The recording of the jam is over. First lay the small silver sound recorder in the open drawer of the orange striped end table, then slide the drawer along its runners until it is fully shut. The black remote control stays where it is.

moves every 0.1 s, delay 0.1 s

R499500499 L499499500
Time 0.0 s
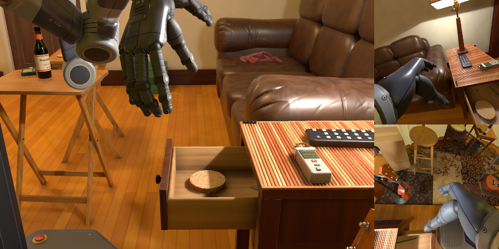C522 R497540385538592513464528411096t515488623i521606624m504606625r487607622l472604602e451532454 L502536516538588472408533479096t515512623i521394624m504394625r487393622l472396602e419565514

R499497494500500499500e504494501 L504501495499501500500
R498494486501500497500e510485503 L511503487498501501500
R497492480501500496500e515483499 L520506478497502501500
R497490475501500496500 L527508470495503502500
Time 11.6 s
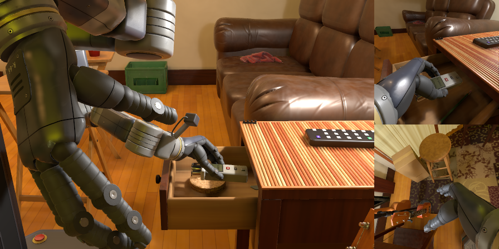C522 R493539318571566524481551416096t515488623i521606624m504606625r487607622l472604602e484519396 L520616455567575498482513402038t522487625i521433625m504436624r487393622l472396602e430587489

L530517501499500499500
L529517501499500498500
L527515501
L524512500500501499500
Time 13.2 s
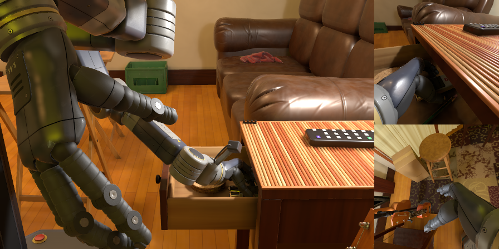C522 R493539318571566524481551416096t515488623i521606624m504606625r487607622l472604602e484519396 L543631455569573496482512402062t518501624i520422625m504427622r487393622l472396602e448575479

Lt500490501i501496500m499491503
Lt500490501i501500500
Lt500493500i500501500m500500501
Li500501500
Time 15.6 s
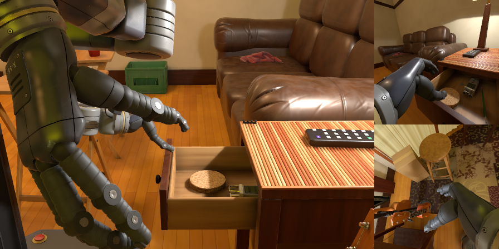C522 R493539318571566524481551416096t515488623i521606624m504606625r487607622l472604602e484519396 L491599470575566493449550430058t517490625i521417625m504417625r487393622l472396602e403593520

L464501517512514496500
L463501516512513495500
L465502516511513495500e485476544
L470508514511513496500
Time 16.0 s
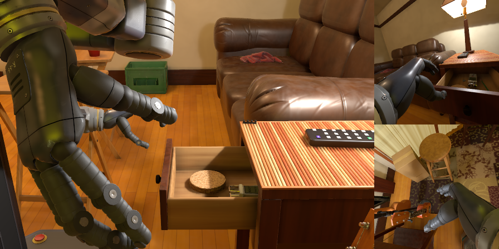C522 R493539318571566524481551416096t515488623i521606624m504606625r487607622l472604602e484520396 L474599477577563488440565452058t517490625i521417625m504417625r487393622l472396602e390585540

L477516511512513496500
L487528508511512495500
L496539504510512496500
L500544501510512497500
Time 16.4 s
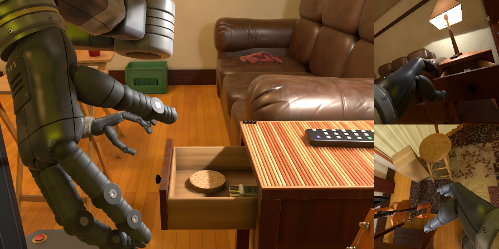C522 R493539318571566524481551416096t515488623i521606624m504606625r487607622l472604602e484520396 L466609481578560483438575477058t517490625i521417625m504417625r487393622l472396602e388576555

L501542501510511497500
L501533501508508497500
L500522501505506498500
L500511500
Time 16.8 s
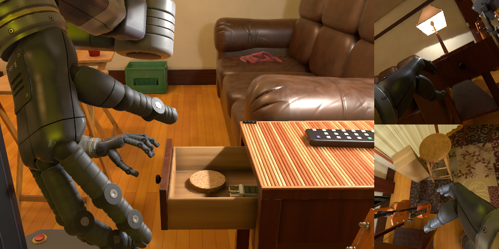C522 R493539318571566524481551416096t515488623i521606624m504606625r487607622l472604602e484520396 L467625481578559479440580497058t517490625i521417625m504417625r487393622l472396602e393577555

hold
hold
hold
L508500501
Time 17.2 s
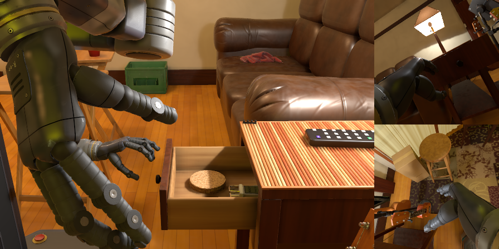C522 R493539318571566524481551416096t515488623i521606624m504606625r487607622l472604602e484520396 L467627481578559479440580498058t517490625i521417625m504417625r487393622l472396602e394577555

L517500501
L522499500
L526499500
L536500500
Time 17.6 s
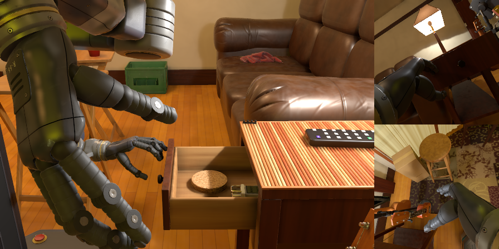C522 R493539318571566524481551416096t515488623i521606624m504606625r487607622l472604602e484520396 L474627481578558479440580498058t517490625i521417625m504417625r488395622l472396602e394578554

L546501500
L551501500
L552500500
L552500500
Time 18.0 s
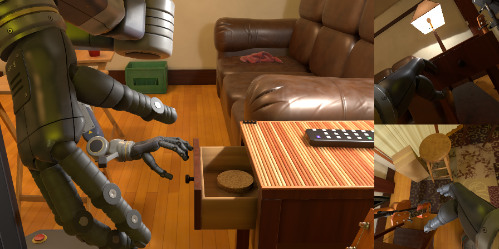C522 R493539318571566524481551416096t515488623i521606624m504606625r487607622l472604602e484520396 L494627481579558479440580498058t517490625i521417625m504417625r488395622l472396602e398582549

L551500500
L546500500
L540500500
L530500500
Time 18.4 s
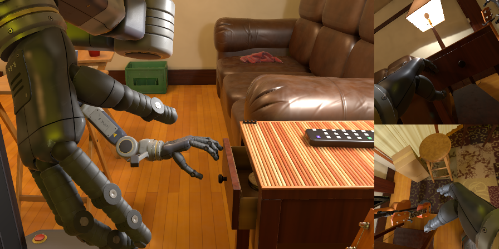C522 R493539318571566524481551416096t515488623i521606624m504606625r487607622l472604602e484520396 L515627481579558479440580498058t517490625i521417625m504417625r488396622l472396602e403588538

L522500500
L518500500
L517500500
L516500500500501500500
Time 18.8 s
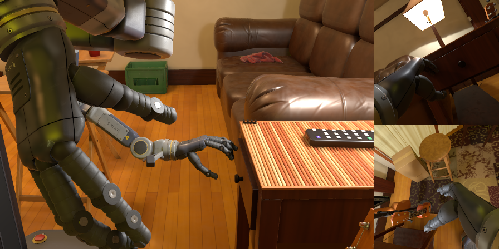C522 R493539318571566524481551416096t515488623i521606624m504606625r487607622l472604602e484520396 L525627481579558479440580498058t517490625i521417625m504417625r488396622l472396602e406591529

L513501500
L507501500
L504503500500501503500
R502501501
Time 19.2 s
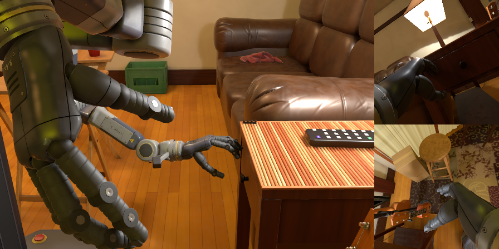C522 R493539318571566524482551416096t515488623i521606624m504606625r487607622l472604602e484520396 L528626481581556480443582498058t517490625i521417625m504417625r489400622l472396602e407593523

hold
L502503501t498505500i500495500m500495500r499512499l501514506
L496503501t498513500i500487500m500486500r499504499l500507504
L487501501t498520499i500479499m500479500r499496500l500498499
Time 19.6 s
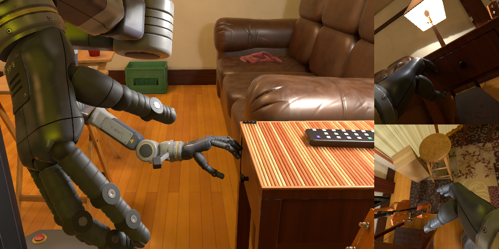C522 R493539318571566524481551416096t515488623i521606624m504606625r487607622l472604602e484520397 L528627481580557480442581497062t516492625i521414625m504415625r488405622l472402606e407593522

L474495500t499518498i500483499m500482500
R496498500 L467492500r500492500l500493496
R497498500500500500500 L467490500r500495499
L469488501
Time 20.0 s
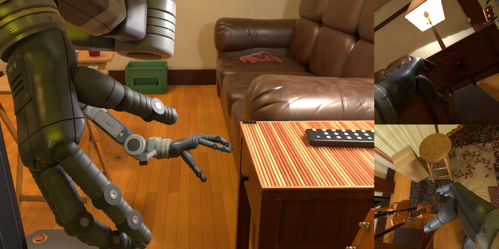C522 R493539318571566524481551416096t515488623i521606624m504606625r487607622l472604602e484520396 L517625481579558479440580498096t515512623i521395624m504394626r487397622l472397603e404590533

L477489501
L486492500r500499500
L493495499
hold
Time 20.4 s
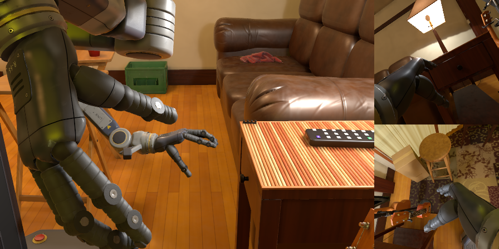C522 R493539318571566524481551416096t515488623i521606624m504606625r487607622l472604602e484520396 L508621481578559479440580499096t515512623i521395625m504394625r487393621l472397603e399586542

hold
L500500501
hold
hold
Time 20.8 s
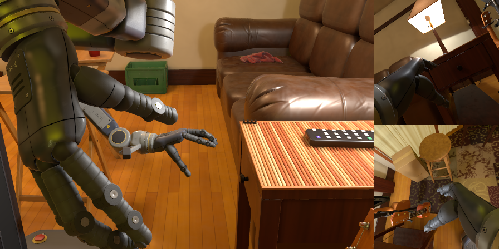C522 R493539318571566524481551416096t515488623i521606624m504606625r487607622l472604602e484520396 L508621481578559479440580499096t515513623i521395625m504394625r487393621l472397603e399586542

hold
hold
hold
hold
